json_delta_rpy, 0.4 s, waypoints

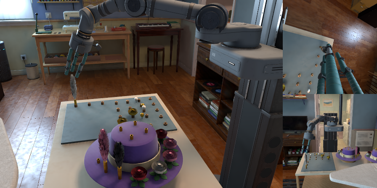R 746 -324 962, 36 -20 -91, 80 -44 41, 43. Camera 652 831 1336, -20 -89 -41, -98 22 0

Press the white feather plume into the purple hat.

{"arm": {"position": {"x": 1.0, "y": 0.6, "z": -86.2}, "rotation": {"roll": 0.2, "pitch": 0.1, "yaw": 0.0}}}
